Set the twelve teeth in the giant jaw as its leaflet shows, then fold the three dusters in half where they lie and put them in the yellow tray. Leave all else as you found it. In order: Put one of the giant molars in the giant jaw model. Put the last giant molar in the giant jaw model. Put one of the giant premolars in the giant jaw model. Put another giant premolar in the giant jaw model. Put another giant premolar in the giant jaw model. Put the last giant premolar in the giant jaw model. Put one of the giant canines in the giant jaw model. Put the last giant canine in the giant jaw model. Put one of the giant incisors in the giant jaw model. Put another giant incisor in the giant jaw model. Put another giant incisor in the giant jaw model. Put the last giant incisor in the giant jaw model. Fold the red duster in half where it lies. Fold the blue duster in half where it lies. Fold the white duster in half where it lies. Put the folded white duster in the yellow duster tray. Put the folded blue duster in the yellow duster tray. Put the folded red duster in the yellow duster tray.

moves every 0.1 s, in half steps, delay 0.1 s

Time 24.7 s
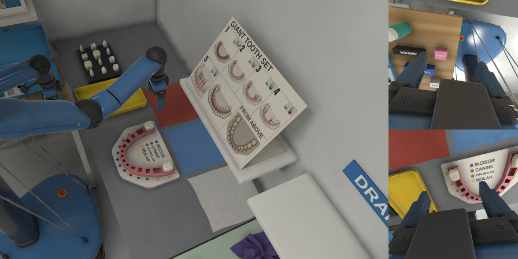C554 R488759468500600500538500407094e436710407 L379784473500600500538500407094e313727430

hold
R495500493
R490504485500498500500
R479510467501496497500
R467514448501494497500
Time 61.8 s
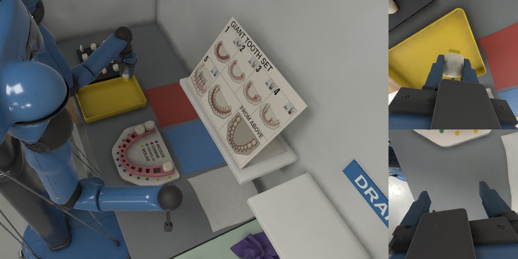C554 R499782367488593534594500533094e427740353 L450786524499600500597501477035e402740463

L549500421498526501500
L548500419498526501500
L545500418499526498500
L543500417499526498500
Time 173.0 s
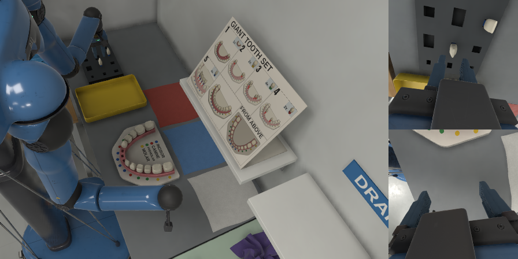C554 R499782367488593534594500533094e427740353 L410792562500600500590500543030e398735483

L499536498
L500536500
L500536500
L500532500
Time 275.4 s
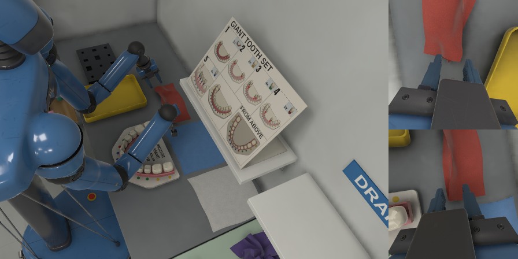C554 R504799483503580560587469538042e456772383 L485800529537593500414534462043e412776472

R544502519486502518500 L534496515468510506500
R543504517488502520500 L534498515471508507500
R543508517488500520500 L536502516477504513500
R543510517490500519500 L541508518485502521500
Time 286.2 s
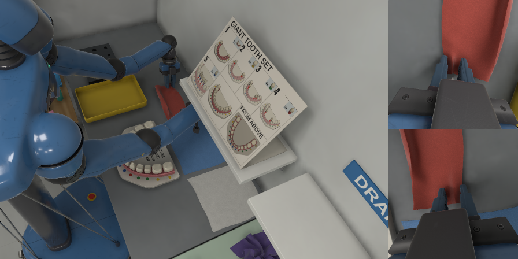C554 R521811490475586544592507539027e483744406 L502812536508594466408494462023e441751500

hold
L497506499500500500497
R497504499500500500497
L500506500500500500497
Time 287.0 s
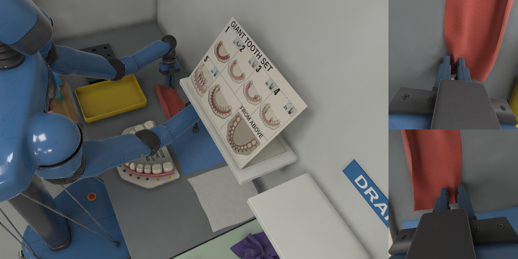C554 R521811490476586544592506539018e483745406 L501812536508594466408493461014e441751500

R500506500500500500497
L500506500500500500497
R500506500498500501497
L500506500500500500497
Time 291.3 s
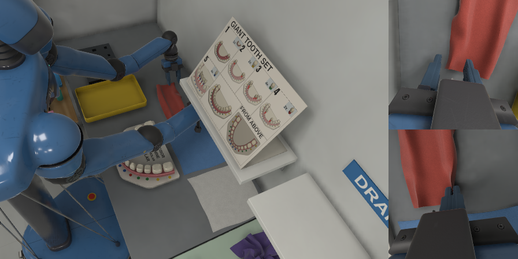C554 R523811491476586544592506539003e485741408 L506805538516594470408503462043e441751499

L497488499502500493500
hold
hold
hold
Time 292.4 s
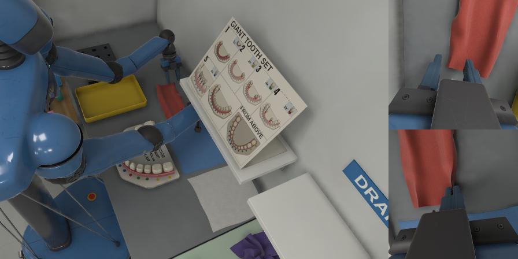C554 R523811491476586544592506539003e485741408 L506803538520594471408507462043e438754498

L504508505500500504500
L505514507498500507500
L505518507497500508500
L505518507498500505500
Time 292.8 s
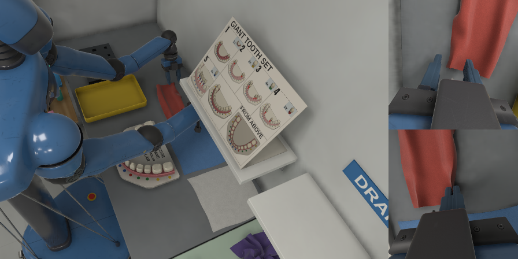C554 R523811491476586544592505539003e485741408 L506806539516594469408503462038e440751499

L504518505500500504500
L501518504
L501514502
L500508500
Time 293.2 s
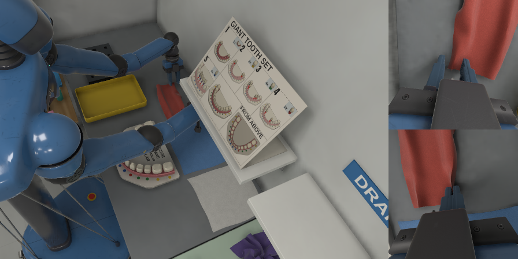C554 R523811491476586544592506539003e485741408 L507810539513594469408500462031e443748501

hold
hold
hold
L502500499498498501497
hold
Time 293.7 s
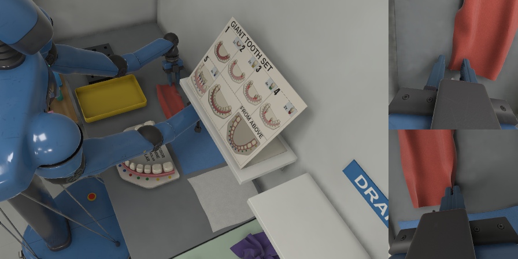C554 R523811491476586544592506539003e485741408 L507810539513594469408500462031e443748501

L501500502500500500500
hold
L500500500500500500497
hold
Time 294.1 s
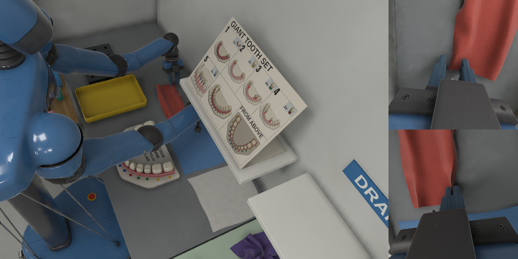C554 R523811491476586544592506539003e485741408 L507810540513594468408500461028e443748502

L502500499500500500497
hold
L501500502500500500497
hold
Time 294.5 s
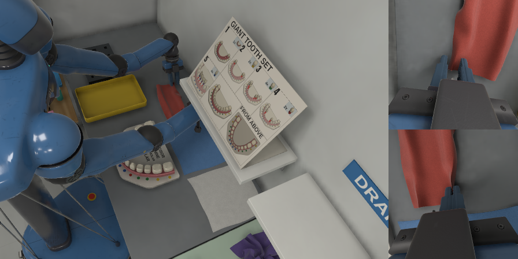C554 R523811491476586544592506539003e485741408 L507810539513594468408500461023e443748502

L500500500500500500497
hold
L502502499500500500497
hold
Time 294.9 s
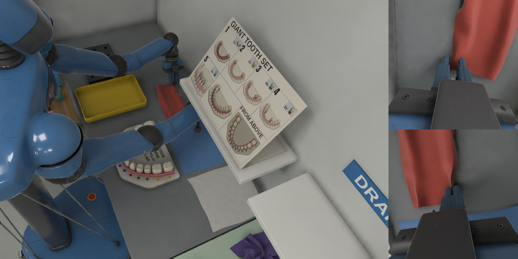C554 R523811491476586544592506539003e485741408 L507810539514594468408500461017e443748501

L501500502500500500497
hold
L500500500500500500497
hold
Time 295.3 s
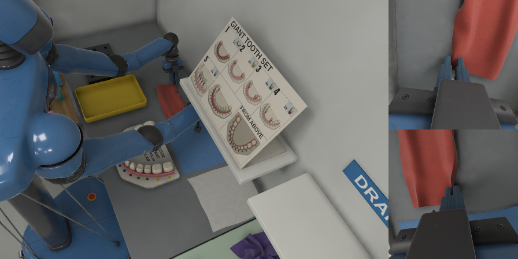C554 R523811491476586544592506539003e485741408 L507810540514594468408500461012e443748502

L502500499500500500497
hold
hold
hold
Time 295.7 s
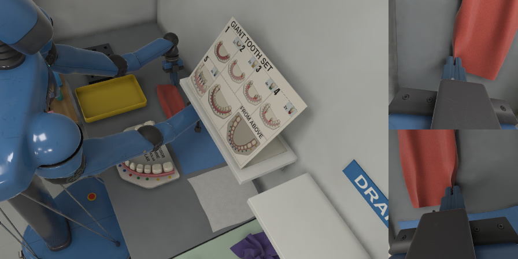C554 R523811491476586544592506539003e485741408 L507810539514594468408500461002e443748502

hold
hold
L500500500
hold
L498502501
L497502499
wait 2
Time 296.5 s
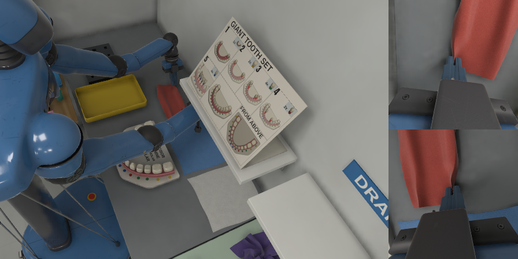C554 R523811491476586544592506539003e485741408 L506810539514594469408501461002e442748501

hold
L500500500
hold
L497500499
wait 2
L500502500
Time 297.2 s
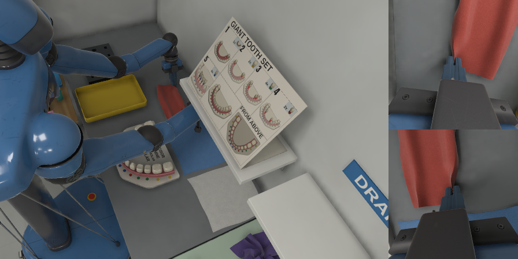C554 R523811491476586544592506539003e485741408 L506810539514594469408501461002e442749501

hold
hold
L500500500
L497500499
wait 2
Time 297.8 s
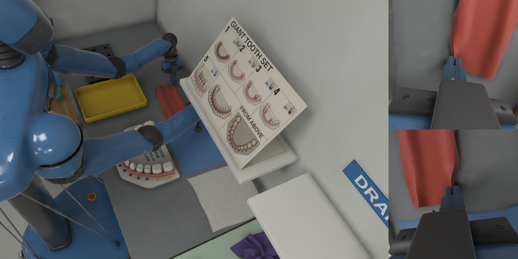C554 R523811491476586544592506539003e485741408 L505810539514594469408501461002e442750501

hold
L500500500
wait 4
R500498500505500490500 L500498500501500497500
R497492499507500480500 L497494499503500492500
R492484497508500477500 L494486496507500484500
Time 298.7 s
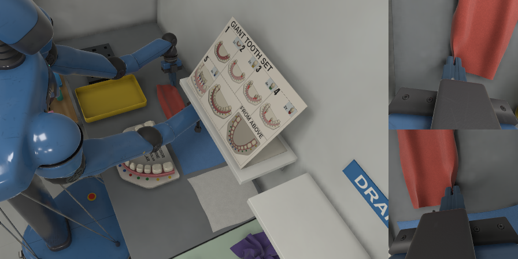C554 R523811491479586545592502539003e483744406 L505810539515594469408501461002e441750500

R492476497510500475500 L492478495510500477500
R490472495511500474500 L492472495511500474500
R488470496513500473500 L492470495511500472500
R490470497513500472500 L490470497511500472500
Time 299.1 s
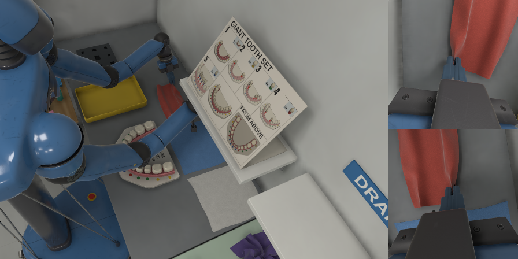C554 R522806490495585552591482539003e474757399 L504805538529593476409518462002e433760494

R488470496511500472500 L490470495511500472500
R488466496511500474500 L489466494511502472500
R487464494513500473500 L487464494511500472500
R485464495511500474500 L487464494510500475500
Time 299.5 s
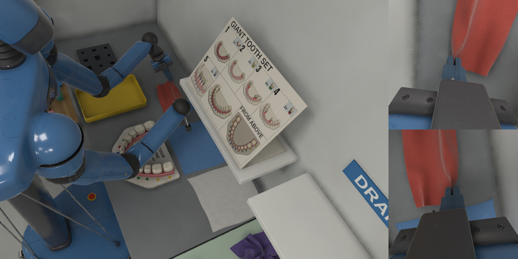C554 R519799489512580559584460536003e464766392 L501798537548586483416540465002e423768488

R484462493510500475500 L487464494510500475500
R485460495510500477500 L486462492510500477500
R484460493510500477500 L484460493508500477500
R484458493509500479500 L483458494507500478500
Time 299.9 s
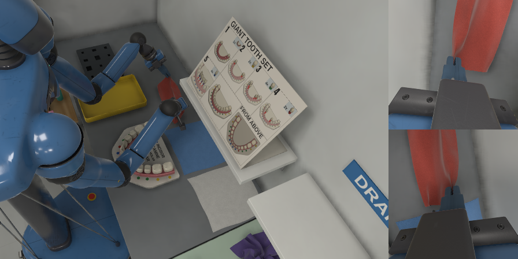C554 R516791488527571566575442532003e457771386 L498790536564576490425558469002e416773481

R483458494508500482500 L484458493507500480500
R483460494508500482500 L484458493507500484500
R483460494507500484500 L484458493506502487500
R484460493505500490500 L483460494506502487500
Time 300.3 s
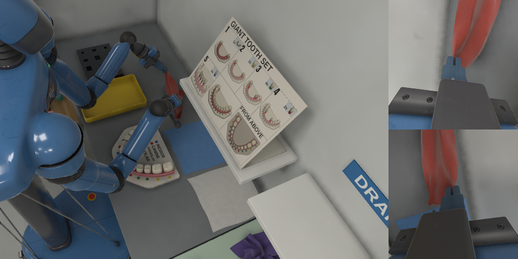C554 R512781487537561570565429528003e452774381 L495780534574567495435571472002e411775477

R484464493503500492500 L484464493505500490500
R488474496503500492500 L489474494502500493500
R492482497 L492484497500500496500
L497492499
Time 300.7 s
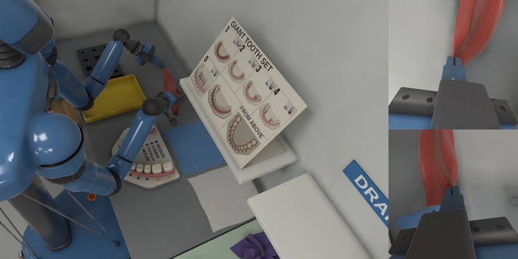C554 R509774485541556572560424525003e450775380 L491773533579561496440576475002e408776476

R500498500
hold
hold
hold
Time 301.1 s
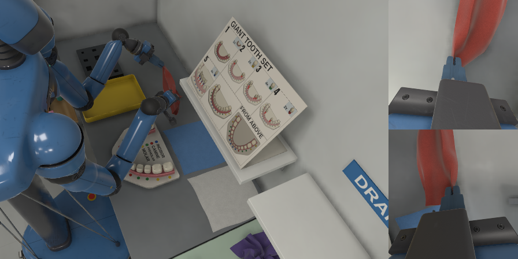C554 R509773485541556572559424525003e450775380 L491772533580560496441577475002e408776476

hold
hold
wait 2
R497504499 L495504498
R492508497 L488510496499500503500
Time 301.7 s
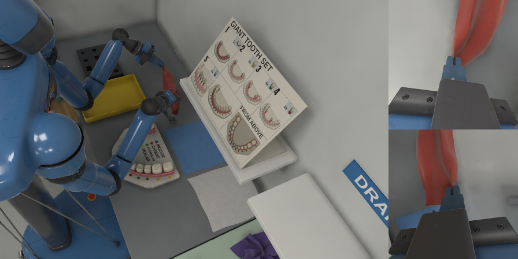C554 R508773485541556572559424525003e450775380 L491772533580560496441577475002e408776476

R482516492499500503500 L482518492
R477522490498500505500 L477524490498500505500
R474526489497500508500 L474528489497500508500
R475530490495500510500 L475528490497500508500
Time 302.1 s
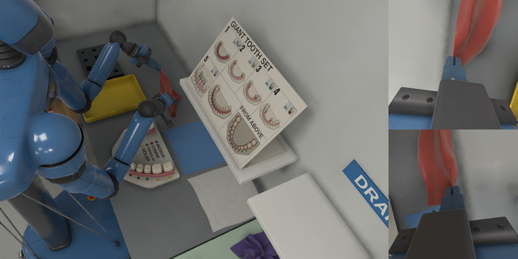C554 R505777483540558571562426526003e448776377 L487776531578563495438574474002e406777473

R477532490495500510500 L475532490497500510500
R479534489495500510500 L477534492495500510500
R483536494495500510500 L484536493494500513500
R490536497495500515500 L492536495493500516500
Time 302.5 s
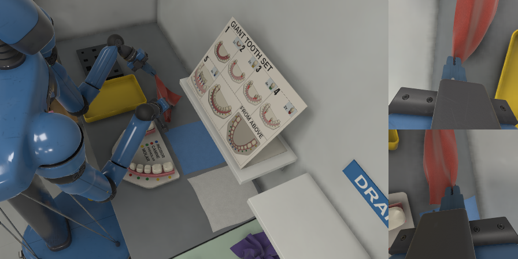C554 R500785481535563569567432529003e446777374 L481784529573568493433569472002e404778470

R505534502491500521500 L504534500493500520500
R518532508490500523500 L518532508490500525500
R525530510489500526500 L526530511489500526500
R528528511489500526500 L526528511490500525500
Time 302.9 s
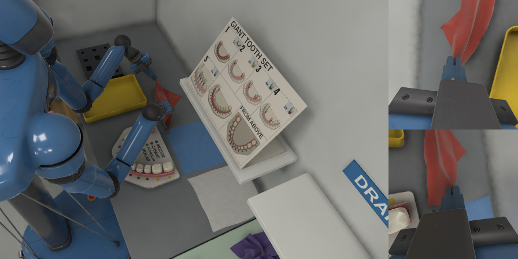C554 R501792482524572565577445532003e449776377 L483792530561579488423555467002e407777473

R528526513490500525500 L528528513490500525500
R530526512490500523500 L530526512490500525500
R532526511491500521500 L528524513492500523500
R530526512491500521500 L528526513493500520500
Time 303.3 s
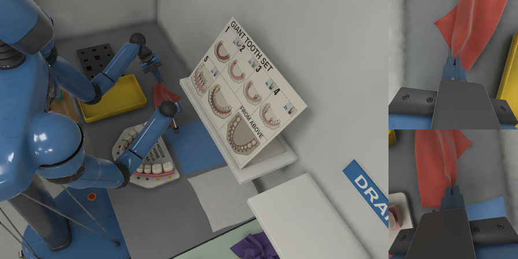C554 R508799485510581558586463536003e457771386 L490798532545587481414536464002e416772482

R530524512491500521500 L530526512493500520500
R530524512492500518500 L530524512492500518500
R532524511492500518500 L531524514494500517500
R531524514492500518500 L531524514495500519500
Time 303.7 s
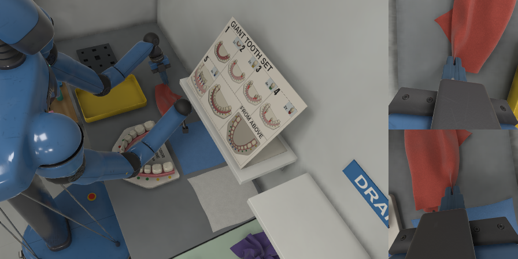C554 R515805488497585553590479538003e466764393 L497804535531592476410521462002e426766489

R531522514492500518500 L531522514493498520500
R530520510492500518500 L528520511492500518500
R522514507495500515500 L521512509495500515500
R512508504495500510500 L513506506497500510500
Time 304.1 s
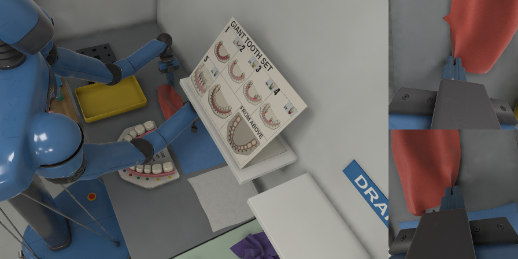C554 R522810491485586548592495539003e477753402 L503809538518594470408505462002e436756497

L504502500
L500500500
R500498500
hold
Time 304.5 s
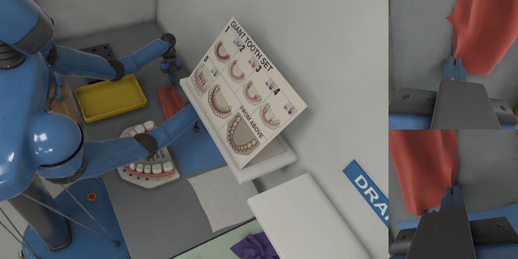C554 R523810491482587546592498539003e481748404 L505810538515594469408502462002e440752499

hold
hold
R498496501503500497500 L498496501501500497500
R496490500505500492500 L497490499503500492500
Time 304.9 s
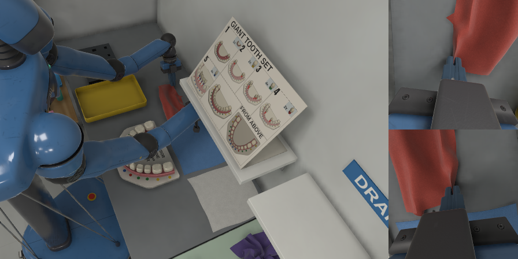C554 R523810491482587547592498539003e481748404 L505810539515594469408503462002e440752499

R493484498506500483500 L495482498506500483500
R492476497510500475500 L492476497510500475500
R490472497511500474500 L492472495511500472500
R490470497513500472500 L492468495513500472500
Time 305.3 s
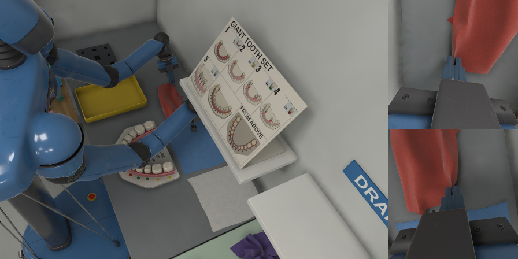C554 R521806491495585552590482539003e474756400 L504806538529592475409518462002e434759495

R490468495512500470500 L490468495512500470500
R487468494513500472500 L490468495512500470500
R488466496514500471500 L488466496512500470500
R488464496514500469500 L487462494512500470500
